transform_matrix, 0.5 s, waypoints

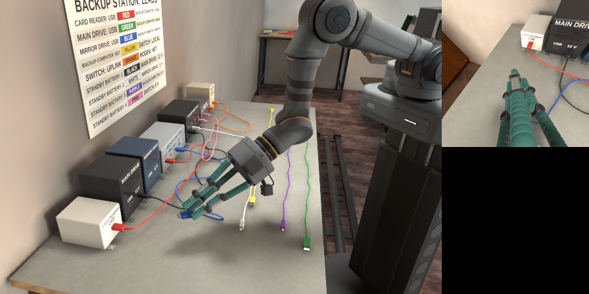R 723 52 100, 84 0 -55, 27 -87 41, 20. Base. Camera 900 618 552, -35 -82 -45, -92 39 1
matrix: 0.476 0.269 0.837 0.723 0.494 -0.869 -0.002 0.052 0.728 0.415 -0.547 0.100; gripper: 0.020
base: 0.000 0.000 0.000

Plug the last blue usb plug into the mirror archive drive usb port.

matrix: 0.689 -0.267 0.674 0.741 0.128 -0.871 -0.475 -0.007 0.714 0.413 -0.566 0.100; gripper: 0.000
base: 0.000 0.000 -0.001
